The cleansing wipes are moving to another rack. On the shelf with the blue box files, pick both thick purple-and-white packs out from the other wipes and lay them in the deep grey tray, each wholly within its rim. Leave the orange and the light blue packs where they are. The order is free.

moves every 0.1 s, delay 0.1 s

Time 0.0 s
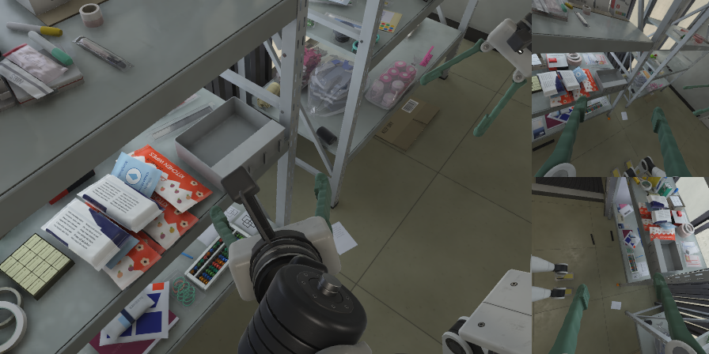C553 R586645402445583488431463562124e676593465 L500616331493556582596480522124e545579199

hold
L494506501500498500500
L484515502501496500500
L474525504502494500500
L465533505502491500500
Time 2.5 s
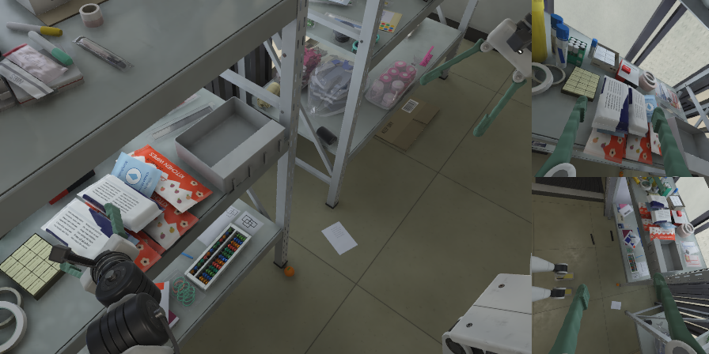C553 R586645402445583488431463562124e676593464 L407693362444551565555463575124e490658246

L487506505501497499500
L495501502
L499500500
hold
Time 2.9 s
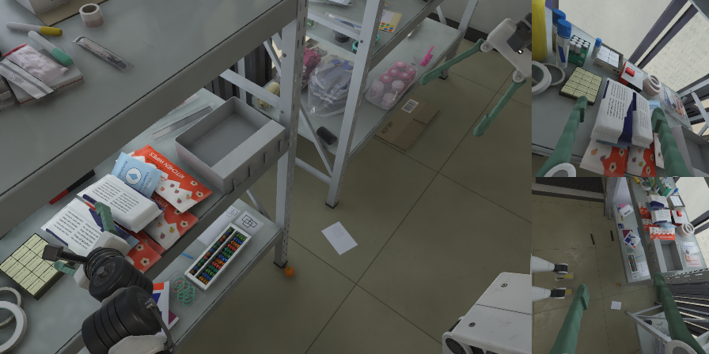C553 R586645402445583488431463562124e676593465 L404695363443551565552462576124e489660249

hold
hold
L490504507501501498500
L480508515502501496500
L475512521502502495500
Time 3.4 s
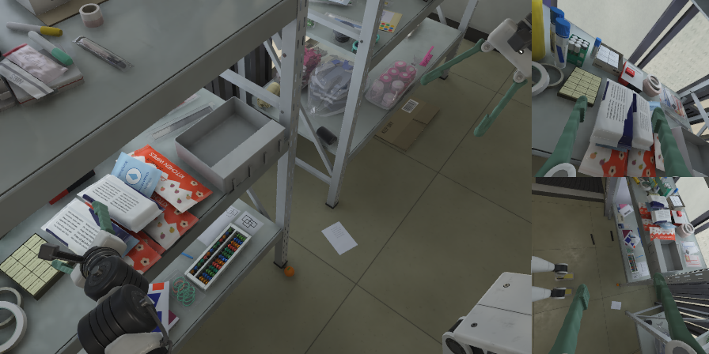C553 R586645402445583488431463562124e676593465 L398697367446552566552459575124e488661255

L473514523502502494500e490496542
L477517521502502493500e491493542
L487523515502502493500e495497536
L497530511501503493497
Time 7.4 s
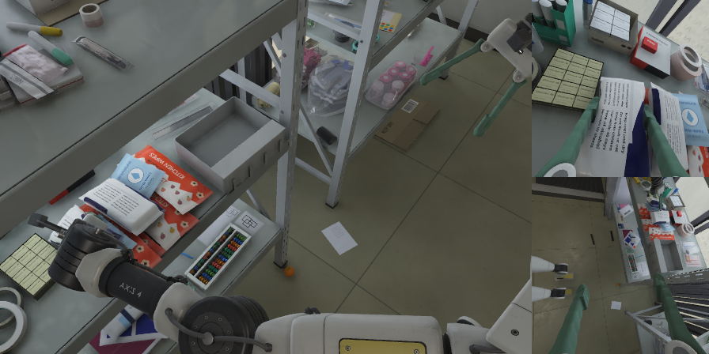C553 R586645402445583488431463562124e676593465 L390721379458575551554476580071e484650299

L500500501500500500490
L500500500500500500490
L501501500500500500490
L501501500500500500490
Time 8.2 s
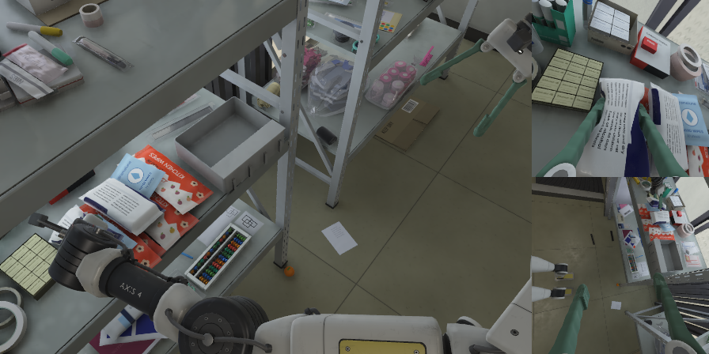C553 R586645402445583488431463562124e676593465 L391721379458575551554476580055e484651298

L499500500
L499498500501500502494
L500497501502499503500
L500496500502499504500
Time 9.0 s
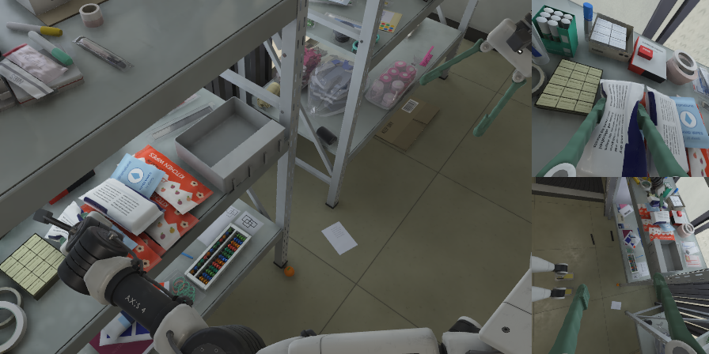C553 R586645402446583488431463562124e676593465 L390715379448569550556484581053e484655287

L499464499496500513500
L500465498497501512500
L500473499497501509500
L499482500498500506500
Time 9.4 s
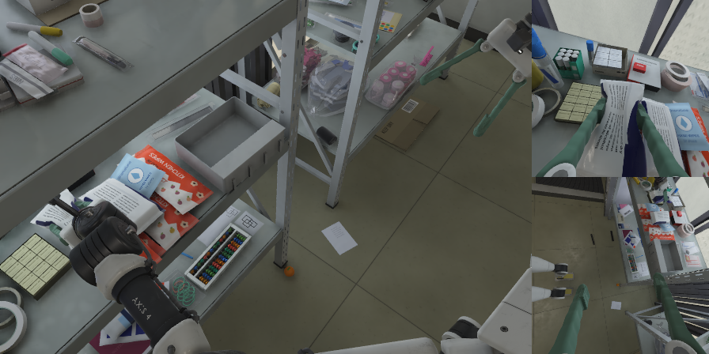C553 R586645402445583488431463562124e676593465 L390701379437562547559498581053e483653280

L499491501
L500497500500500501500
hold
hold
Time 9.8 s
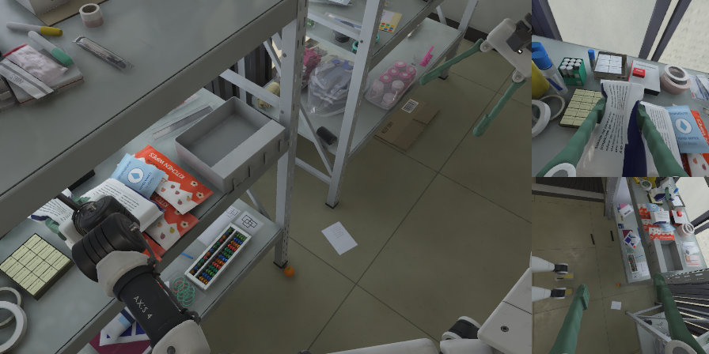C553 R586645402445583488431463562124e676593465 L389699379435560546558500581053e482653279

hold
hold
hold
hold
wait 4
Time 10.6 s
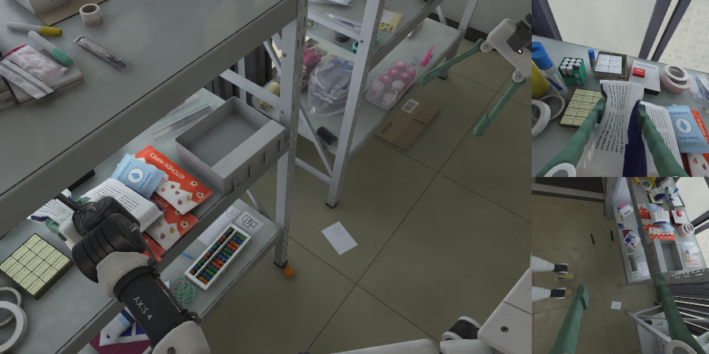C553 R586645402445583488431463562124e676593465 L389699379435560546558500581053e482653279

hold
hold
hold
hold
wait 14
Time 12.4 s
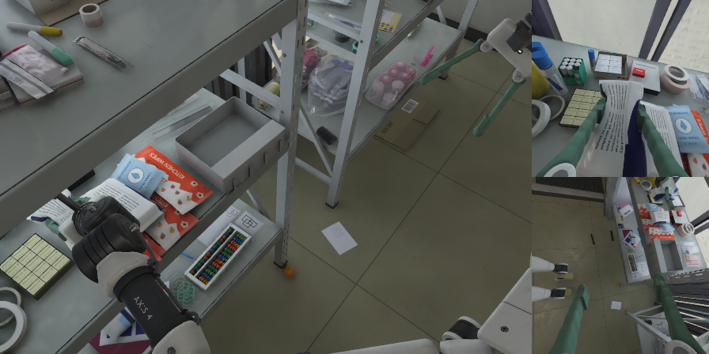C553 R586645402445583488431463562124e676593465 L389699379435560546558500581053e482653279

hold
hold
hold
hold
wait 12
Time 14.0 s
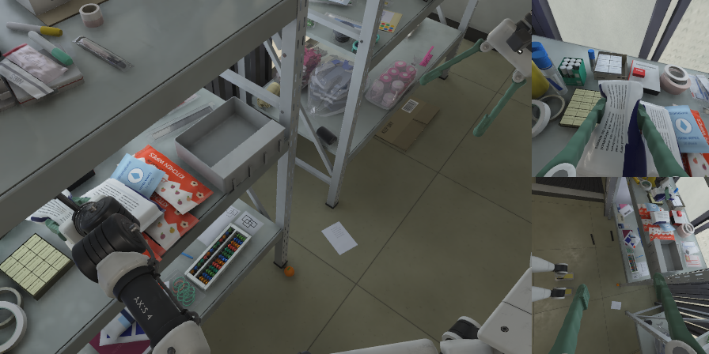C553 R586645402445583488431463562124e676593465 L389699379435560546558500581053e482653279

hold
hold
hold
hold
hold
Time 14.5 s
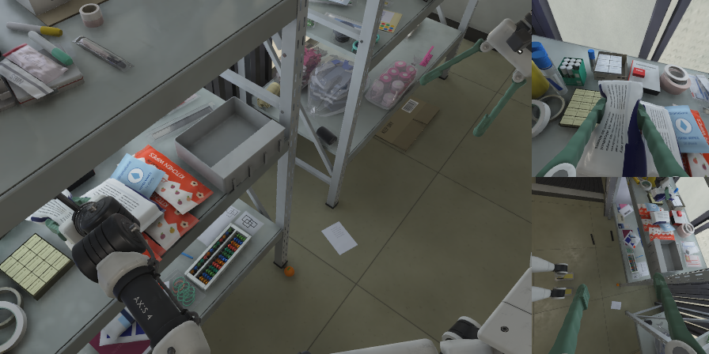C553 R586645402445583488431463562124e676593465 L389699379435560546558500581053e482653279

hold
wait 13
L509498510500500501500
L519498522501501502500
L529499534501501502500
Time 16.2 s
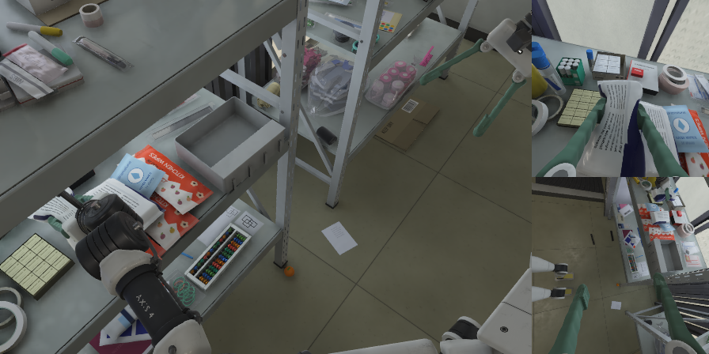C553 R586645402446583488431463562124e676593465 L395699385434559547559501581053e483654281

L534499540501501503500
L537498543502501503500
L536498543502502503500
L536499543502502503500
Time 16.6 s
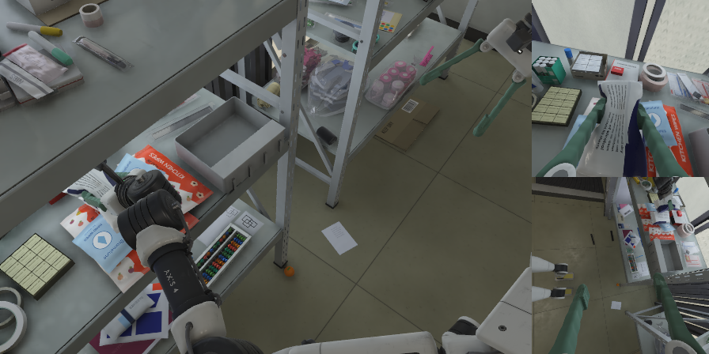C553 R586645402446583488431463562124e676593465 L410699404433555550561501580053e485658288

L536499543502502504500
L537499542502502504500
L537498543502502503500
L536498543502501503500
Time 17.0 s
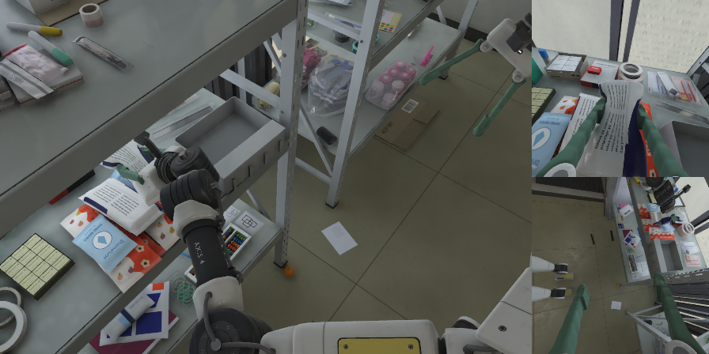C553 R586645402446583488431463562124e676593465 L424699420432551553562502578053e488661300

L536498543502501504500
L536498542502502504500
L536498542502502503500
L537498542501501503500
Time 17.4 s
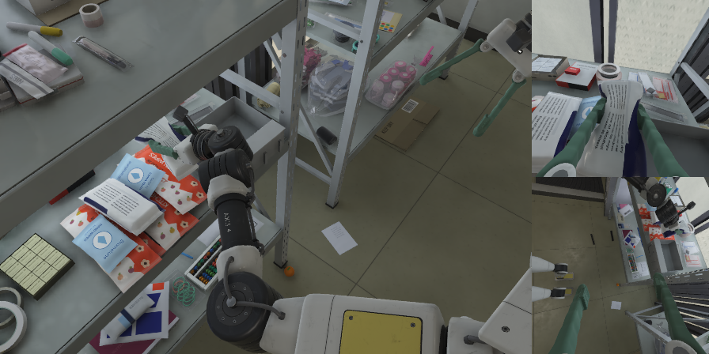C553 R586645402446583488431463562124e676593465 L440699438431546556564503577053e493662314

L537498543501501504500
L537498543502502504500
L536499542502502503500
L536498542502502503500
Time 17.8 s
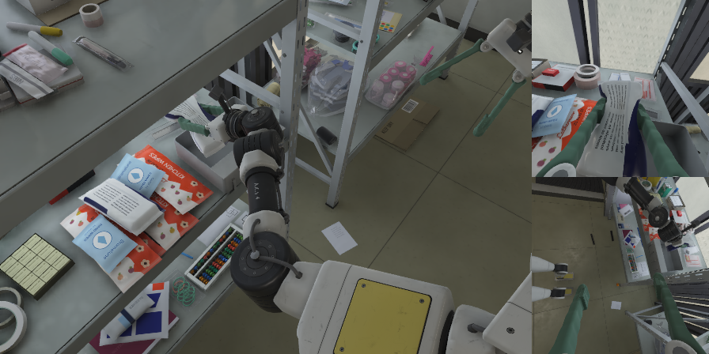C553 R586645403446583488431463562124e676593465 L457698459430540558565505576053e502661330

L536499541502501503500
L534502537502501504500
L529507531503501504500
L519518516504501504500
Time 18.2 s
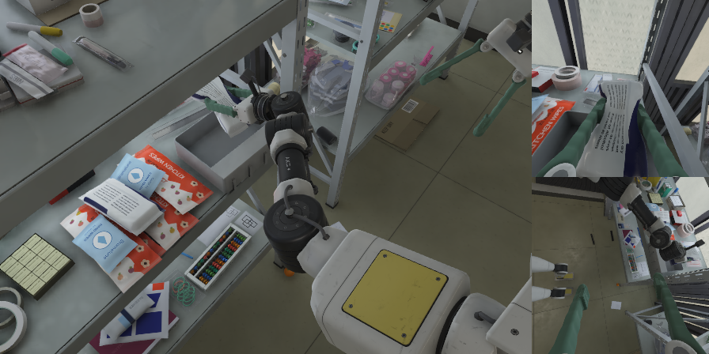C553 R586645403446583488431463562124e676593465 L470700473428535560566506575053e516660346

L510526502504501504500
L506528493
L509524491499500500500
L513521488495500496500
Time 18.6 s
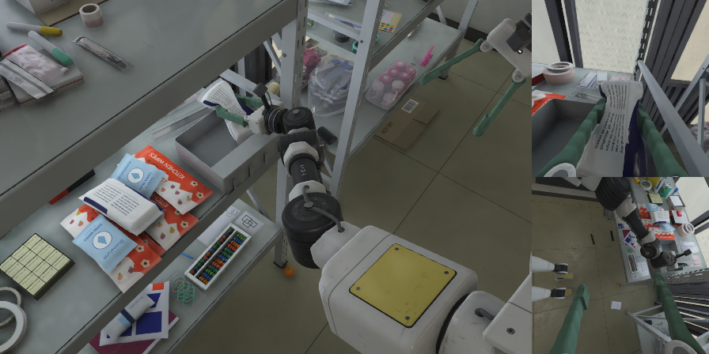C553 R586645402446583488431463562124e676593465 L474711472428531562566506575053e520665347

L515517487493500492500
L513514487491500489500
L511513489489500488500
L507512494488500487500
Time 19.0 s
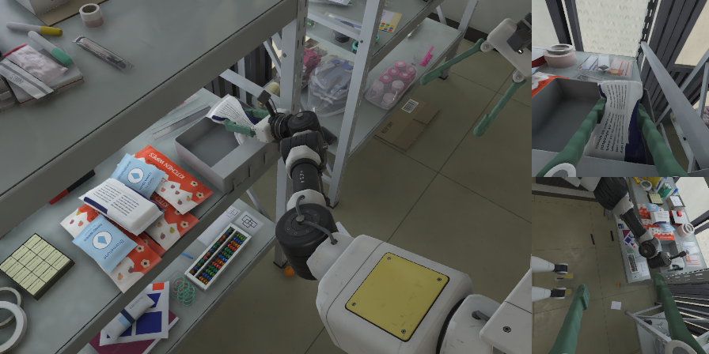C553 R586645402445583488431463562124e676593465 L479718467433548557567506574053e518668343

L503513497487500486500
L501514499487500486500
L501514500488500487500
L501511500491500490500
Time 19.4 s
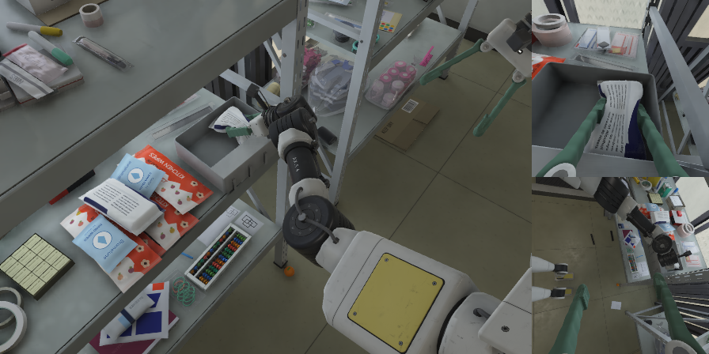C553 R586645402446583488431463562124e676593465 L480725466445570546568506573053e524664350

L501508499494500494539
L501503499497500497500
L500500499
L499498499
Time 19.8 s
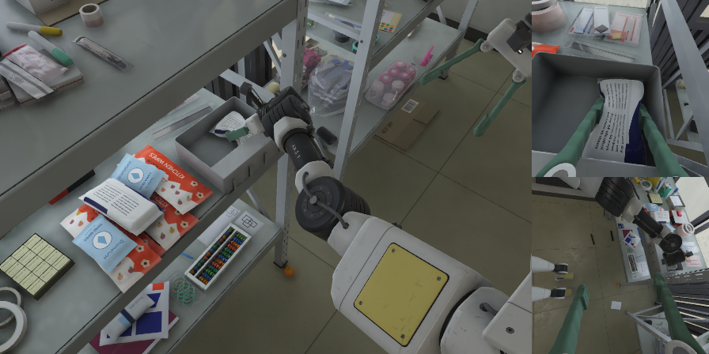C553 R586645402445583488431463562124e676593465 L480727466450576542569506572074e528661354

L499499498
hold
hold
hold
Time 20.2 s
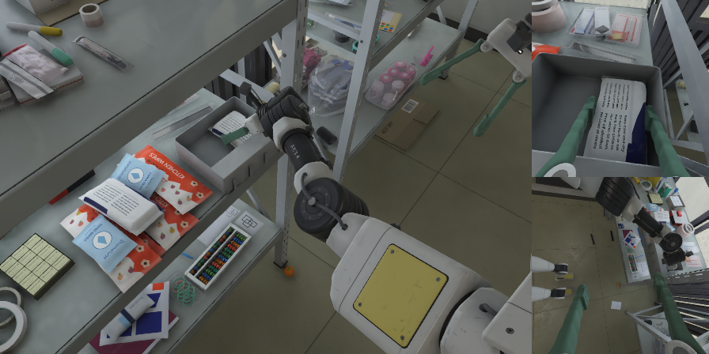C553 R586645402445583488431463562124e676593465 L480727466449575542569506572092e527661354

hold
hold
L500487499504499502500e490511488
L501474498507499504500
L501467494509500504500
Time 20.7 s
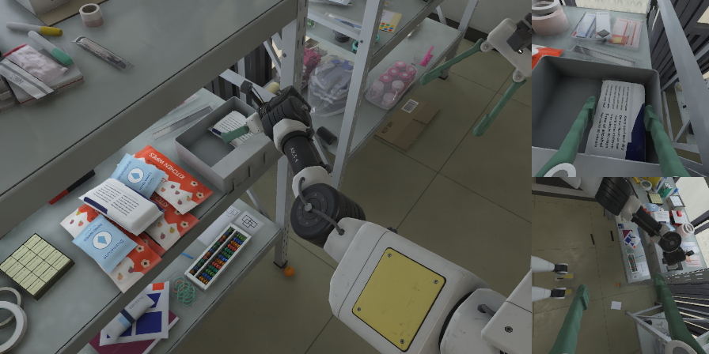C553 R586645403445583488431463562124e676593465 L480722465447572545568504573092e523664349

L497465491509500504500
L487468483507499504500
L477472475505498504500
L469478467503497503500
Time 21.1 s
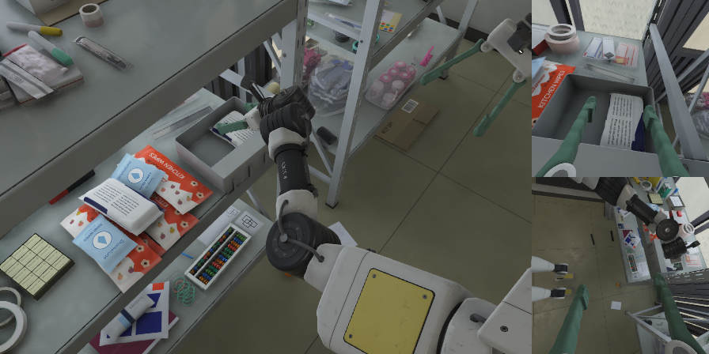C553 R586645402445583488431463562124e676593465 L475708458442563552567500574092e512668337

L465483463502498503504
L463488461501498503500
L464494460499497503508
L464499460499497503500e484505467
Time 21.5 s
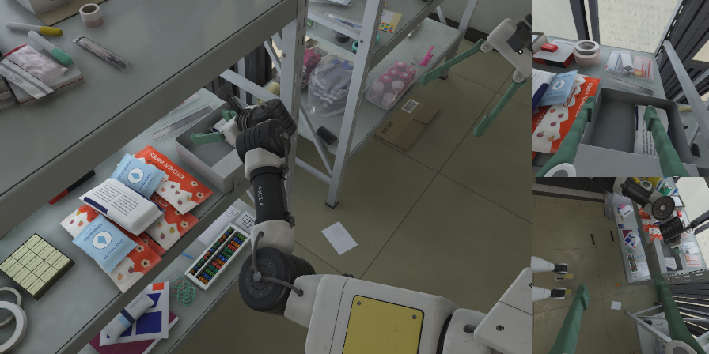C553 R586645402445583488431463562124e676593465 L460702442438560550564502577101e501669322

L464501459498497504505e484505465
L465503458498497504500
L465503458498497504505
L465504458498497504500
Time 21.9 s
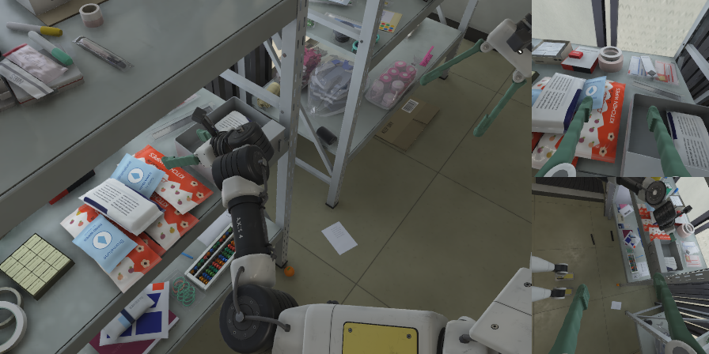C553 R586645402445583488431463562124e676593465 L442703421431557546560508580111e494670307

L465505458498497504505
L465505459498497504500
L466504459498498503504
L467504461498498503500
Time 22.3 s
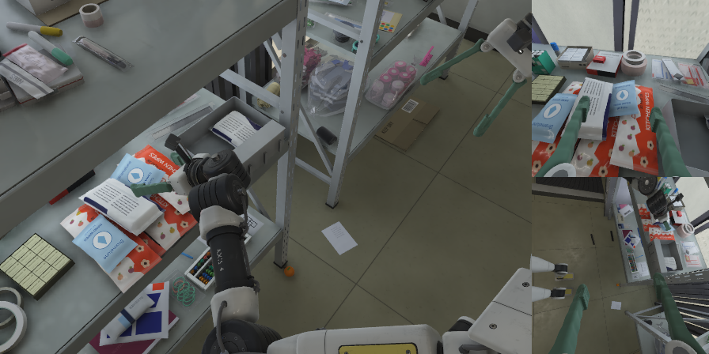C553 R586645402445583488431463562124e676593465 L427705403427554542557514581120e489668292

L470503464498498503500
L478503473498498503500
L486501483
L494501492500499501500
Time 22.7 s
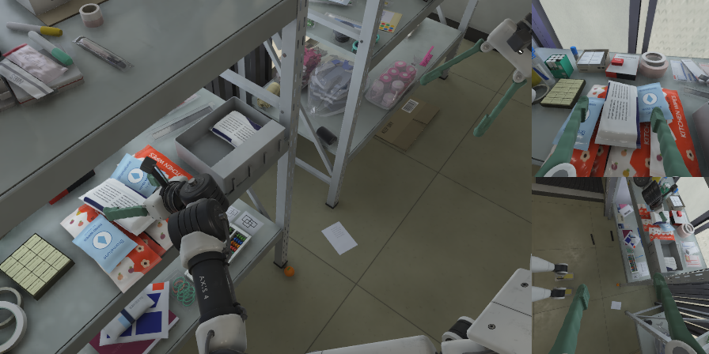C553 R586645402445583488431463562124e676593465 L419706394424553539554517582120e487665283

hold
L500501500
hold
L499501501
